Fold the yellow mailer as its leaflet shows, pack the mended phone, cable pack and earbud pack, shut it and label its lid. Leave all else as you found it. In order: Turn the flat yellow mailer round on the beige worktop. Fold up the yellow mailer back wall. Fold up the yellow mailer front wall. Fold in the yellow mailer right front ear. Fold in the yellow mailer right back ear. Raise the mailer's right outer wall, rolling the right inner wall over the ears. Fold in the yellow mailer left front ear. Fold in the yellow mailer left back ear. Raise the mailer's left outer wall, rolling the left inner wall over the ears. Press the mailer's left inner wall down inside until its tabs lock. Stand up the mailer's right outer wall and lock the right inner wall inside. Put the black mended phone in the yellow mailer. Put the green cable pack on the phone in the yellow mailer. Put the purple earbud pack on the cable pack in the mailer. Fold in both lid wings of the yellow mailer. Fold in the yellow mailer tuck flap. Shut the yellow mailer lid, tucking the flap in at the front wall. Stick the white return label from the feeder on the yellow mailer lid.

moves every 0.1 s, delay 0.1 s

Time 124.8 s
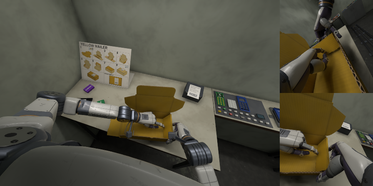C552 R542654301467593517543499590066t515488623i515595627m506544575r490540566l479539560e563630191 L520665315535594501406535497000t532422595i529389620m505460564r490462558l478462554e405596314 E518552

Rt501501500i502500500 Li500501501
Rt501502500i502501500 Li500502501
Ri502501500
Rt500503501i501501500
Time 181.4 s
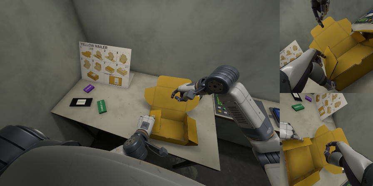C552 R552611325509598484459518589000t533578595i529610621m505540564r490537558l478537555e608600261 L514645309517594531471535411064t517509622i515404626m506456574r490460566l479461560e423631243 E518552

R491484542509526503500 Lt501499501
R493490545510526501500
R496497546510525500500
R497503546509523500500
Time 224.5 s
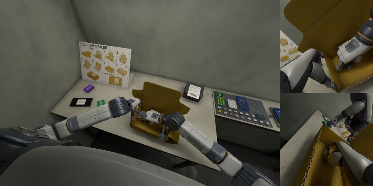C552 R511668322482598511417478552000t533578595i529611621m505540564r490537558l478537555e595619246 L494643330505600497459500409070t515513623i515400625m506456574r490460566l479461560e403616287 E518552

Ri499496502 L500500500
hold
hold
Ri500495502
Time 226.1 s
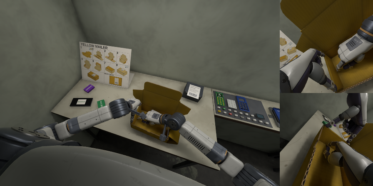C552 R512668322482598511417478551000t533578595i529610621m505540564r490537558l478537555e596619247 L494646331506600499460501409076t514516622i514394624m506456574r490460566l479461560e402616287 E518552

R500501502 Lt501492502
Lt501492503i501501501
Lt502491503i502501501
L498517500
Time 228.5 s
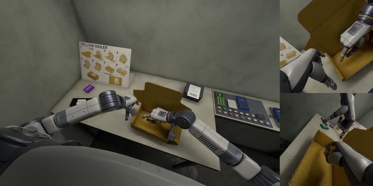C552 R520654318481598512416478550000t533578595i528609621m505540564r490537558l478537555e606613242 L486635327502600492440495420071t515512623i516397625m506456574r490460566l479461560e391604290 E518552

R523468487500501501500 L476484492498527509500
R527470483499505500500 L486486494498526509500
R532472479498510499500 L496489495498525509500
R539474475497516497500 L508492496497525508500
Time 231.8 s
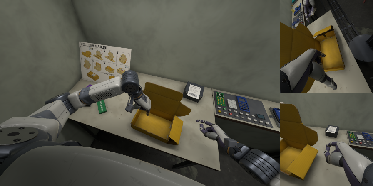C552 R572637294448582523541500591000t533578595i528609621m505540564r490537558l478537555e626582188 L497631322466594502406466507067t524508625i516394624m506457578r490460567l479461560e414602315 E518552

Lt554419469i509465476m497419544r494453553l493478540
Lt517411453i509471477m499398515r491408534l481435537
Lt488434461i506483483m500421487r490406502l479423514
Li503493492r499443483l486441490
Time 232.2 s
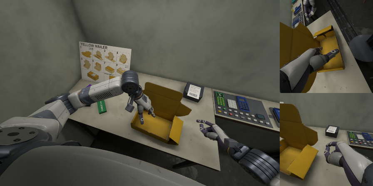C552 R572637294448582523541500591000t533578595i528609621m505540564r490537558l478537555e626582188 L497631322466594502406466507040t577421589i525362603m504370620r482396621l467423605e414602315 E518552

Lt488488493i501500500m501492494l496477487
Lt495501504i502504504m500525514r503508505l500495496
Lt492510513i502516513m500580512r504554517l504522512
Lt483517517i503520514m501604473r507594490l513564506
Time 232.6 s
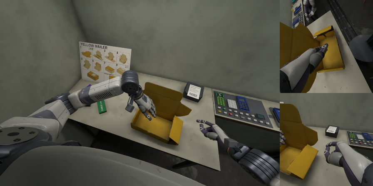C552 R572637294448582523541500591000t533578595i528609621m505540564r490537558l478537555e626582188 L497631322466594502406466507013t558403582i528367608m504383624r483377614l460387594e414602315 E518552

Lt476516513i502520512m501578445r507587452l518578474
Lt481511507i501513506m501532448r504548443l513554453
Lt490507503i500505502l508519460
Lt497502498i500501499m500500493l503501485
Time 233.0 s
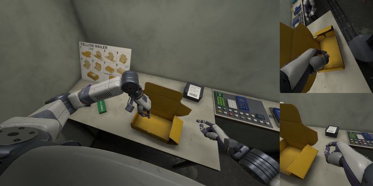C552 R572637294448582523541500591000t533578595i528609621m505540564r490537558l478537555e626582188 L497631322466594502406466507000t534419595i529392623m505461569r490464565l477463561e414602315 E518552

Lt499502498i500498498m500499495r500499494l501499495
L502509499500500501500t500502499i500497498r500499495l500499496
L506525498500500502500t500501500i500497498m500499497r500500498l500500498
L509537497500500502500t500501500i501497498r500499498l500500498
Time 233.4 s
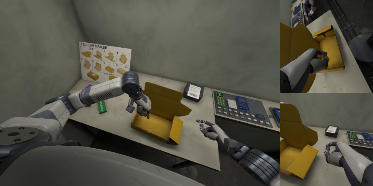C552 R572637294448582523541500591000t533578595i528609621m505540564r490537558l478537555e626582188 L498636321465593502407465507000t533422594i528394624m505460564r490463559l478463555e415603314 E518552

L510541496500500502500i501496498
L508538496501500502500r500499499
L507533497501500502500t499500500
L505526498
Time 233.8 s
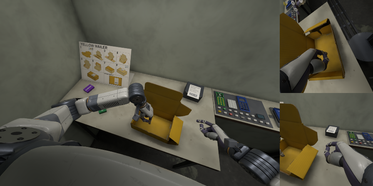C552 R572637294448582523541500591000t533578595i528609621m505540564r490537558l478537555e626582188 L501650320462592502408462507000t533422594i528394624m505460564r490462559l478463554e417607311 E518552

L503520499
L501517499500500500500
L500515500
L499511500
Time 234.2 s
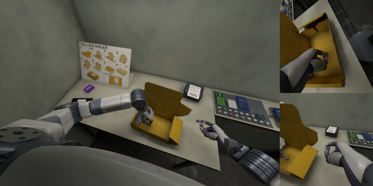C552 R572637294448582523541500591000t533578595i528609621m505540564r490537558l478537555e626582189 L502658320462592502408461507000t532422594i529395624m505460564r490462559l478463554e419611309 E518552

L498508500i500495497
L498508500500500502500i500494496
Li500493495
hold
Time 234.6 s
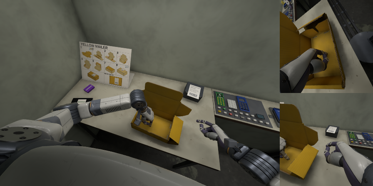C552 R572637294448582524541500591000t533578595i528609621m505540564r490537558l478537555e626582189 L503659320464593502407464507000t532422594i528395623m505460564r490462559l478463554e418611309 E518552

Li500493495
Rt499493508i498500501 Li500495497
Rt497472523i494499501m501501503r500501501 Li500494497
Rt490438531i490497502m501501505r501500502l501501501 Li500493498
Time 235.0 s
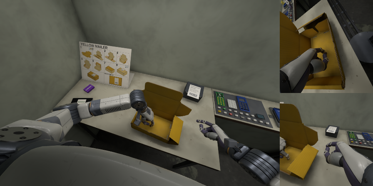C552 R572637294448582523541500591000t532571603i526610622m505540565r490537558l478537555e626582189 L503659320464593502407464507000t532422594i528394620m505460564r490462559l478463554e418611308 E518552

Rt487424522i489496502m501503508r500501505l501501503 Li501492498
Rt486438507m500502506r500503507 Li500493499
Rt490462497m500502505 Li501491498
Rm500501503r500502503l500500501 Li500493499
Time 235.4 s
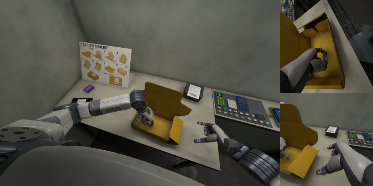C552 R572637294448582524541500591060t519499626i516605624m506542572r490539564l479538557e626582189 L503659320464593502407464507000t532422594i528393620m505460564r490462559l478463554e418611309 E518552

Rl500500501 Li501492499
R500503501500500501500 Li500493499
R497513503501500504500l501501501
R493525504503500507500 Li500493498
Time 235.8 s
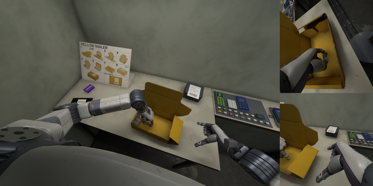C552 R572638294447581524541500591071t515488623i515604624m506543574r490540566l478538558e626582189 L503659320464593502407464507000t532422594i528394622m505460564r490462559l478463554e418611309 E518552

R490531505504500509500l500501501
R489532505504500510500
R489528506504500508500 Li501492498
R489524506503500506500 Li501491498
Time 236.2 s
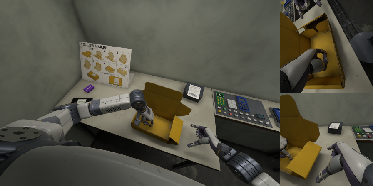C552 R567651297436572528541500591071t515488623i515604624m506543574r490540566l478539559e619594188 L503659320464593502407464507000t532422594i528394622m505460564r490462559l478463554e418611309 E518552

R487518507 Li501490497
R487513507 Li501488496
R486508507499501499500 Li501487494
R486504507498501497500 Li501485493
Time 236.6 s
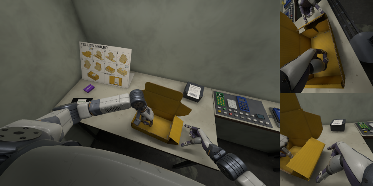C552 R562656299435570529541500591071t515488623i515604624m506543574r490540566l478539559e615600189 L503659320464593502407464507000t532422594i529394624m505460564r490462559l478463554e418611309 E518552

R485500507498500495500 Li501487493
R486499507497500494500
R486496507497500493500 Li500494497
R485493507496500492500i500502499 Li500495497
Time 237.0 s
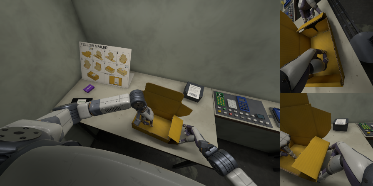C552 R556656301440575527541500591071t515488623i515604624m506543574r490540566l478539559e609608190 L503659320464593502407464507000t532422594i529386621m505460564r490462559l478463554e418611308 E518552

R485493508496500491500 Li500497497
R485494508496500491500 Li500500498
R486496508496500492500i500504499 Li501499498
R488497507497500492500 Li501498498
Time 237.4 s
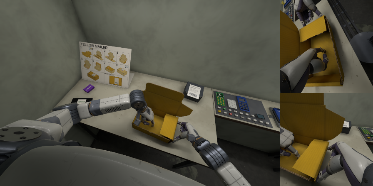C552 R549654304451584522541500591071t514488623i515603624m506543574r490540566l478539559e601617197 L503659320464593502407464507000t532422594i529383617m505460564r490462559l478463554e418611308 E518552

R491495504504501491500t501500500i501505498e487511503 Li501500499
R495493501511502491500 Li501501500
R496492499514502491500t504501501 Li501502501
R496492498515502490500t505502501 Li500503502
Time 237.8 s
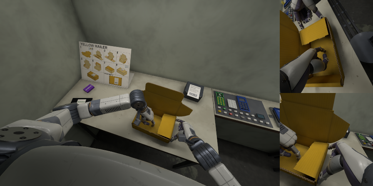C552 R547651305462587532542485589075t512486622i514608622m506543574r490540566l478539559e595620194 L502659320464593502407464507000t532422594i529384617m505460564r490462559l478463554e418611308 E518552

R495492498515500489500t506503501i502500501 Li500503502
R494493498514498488500t507502501i501499501 Li500504503
R493495499511494490500t508501500i500497501
R492497501507490494500t508500500 Li501505503
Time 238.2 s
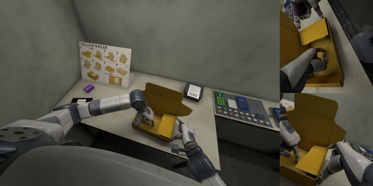C552 R546647304475585547535463586074t512486621i516607623m506543574r490540566l478539559e589620187 L503659320464593502407464507000t532422594i529384618m505460564r490462559l478463554e418611309 E518552

R491499503504486496500t508498499 Li501505503
R491500504502483498500 Li501505503
R491501504498483499500t507499500
R492503505494484500500t507498500 Li500507503
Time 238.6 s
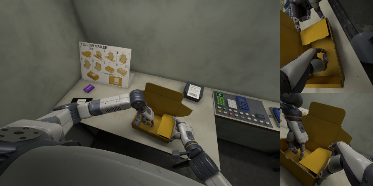C552 R543647305469585543513459590075t514484620i516606624m506543574r490540566l478539559e601615194 L503658320464593502407464507000t532422594i530386620m505460564r490462559l478463554e418611308 E518552

R493505505491486501500t507498500 Li500508504
R494507505488488501500 Li499508504
R495509506485490501500t506500500e526484541
R496509506485493500500e519487539 Li499509503
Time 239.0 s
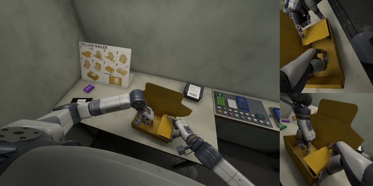C552 R540650306462590523497474597078t516482619i516606624m506543574r490540566l478539559e614609209 L503658320465593502407465507000t532422594i529388621m505460564r490462559l478463554e418611309 E518552

R497506504489496500500e509493524 Li499510503
Re502498509 Li499510503
Rt501503501i499500500 L495507500i499508502
hold
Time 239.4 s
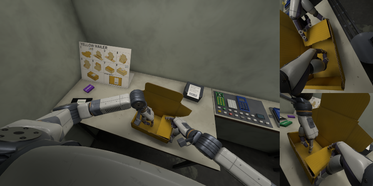C552 R540651306461591512493484598080t518480619i516606623m506543574r490540566l478539559e617606216 L503659320465594502407465507000t532422594i529390622m505460564r490462559l478463554e418611308 E518552

Rt500503501 Li500507501
Rt499503502
hold
Rt498503502 Li500508503
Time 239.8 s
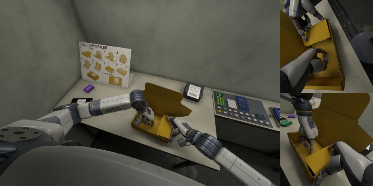C552 R540651306461591513493483598078t516482620i515606623m506543574r490540566l478539559e617606215 L503659320464593502407464507000t532422594i528389620m505460564r490462559l478463554e418611308 E518552

Li500507503
Ri501499500m500501500
Rt499501500i500499500 Li500508503
hold
hold
R500501501
Li501508503
Rm499500501
Rm499499501 Li501509503
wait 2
